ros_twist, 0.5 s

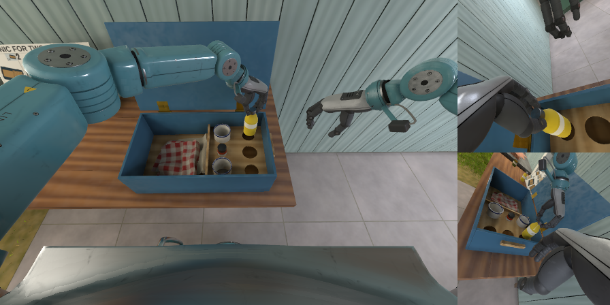R 448 -271 236, 0 1 -100, 57 82 1, 46, tips 15 16 125, 21 77 125, 4 77 126. L 558 -83 203, 0 0 -100, -51 86 0, 17, tips 16 -29 124, 21 -62 125, 4 -60 125. Base. Head 0 57. Camera 113 0 628, 54 0 -84, 0 -100 0

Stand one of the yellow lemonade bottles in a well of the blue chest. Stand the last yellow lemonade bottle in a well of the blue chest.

right_twist: {linear: {x: 0.000, y: 0.000, z: 0.000}, angular: {x: 0.00, y: 0.00, z: 0.00}}
right_gripper: {position: 0.046}
right_thumb: {thumb_x: 0.000, thumb_y: 0.000, thumb_z: 0.000}
right_index: {index_x: 0.000, index_y: 0.000, index_z: 0.000}
right_middle: {middle_x: 0.000, middle_y: 0.000, middle_z: 0.000}
left_twist: {linear: {x: 0.010, y: 0.003, z: -0.050}, angular: {x: 0.00, y: 0.00, z: 0.00}}
left_gripper: {position: 0.001}
left_thumb: {thumb_x: 0.000, thumb_y: 0.000, thumb_z: 0.000}
left_index: {index_x: 0.000, index_y: 0.000, index_z: 0.000}
left_middle: {middle_x: 0.000, middle_y: 0.000, middle_z: 0.000}
cmd_vel: {linear: {x: 0.000, y: 0.000}, angular: {z: 0.000}}
head: {pan: 0.00, tilt: 0.00}
